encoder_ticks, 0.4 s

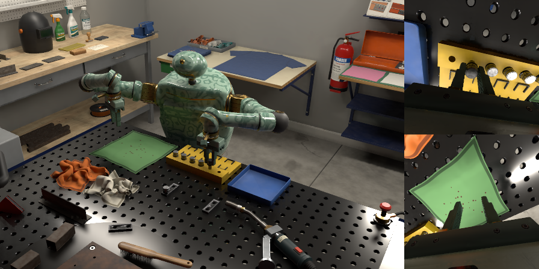R joints 133 67 -85 125 -116 137 -133, 406 -287 151, 0 0 -100, -58 -81 0, 42. L joints 120 49 -89 117 143 -118 93, 477 203 74, -1 0 -100, -26 -97 0, 25. Torso joints 169. Base. Camera 1964 664 1026, -84 -28 -47, -32 95 1
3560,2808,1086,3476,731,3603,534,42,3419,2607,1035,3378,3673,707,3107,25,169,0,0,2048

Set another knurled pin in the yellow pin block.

3558,2808,1086,3476,730,3602,535,42,3392,2610,1051,3384,3659,701,3114,12,169,0,0,2048
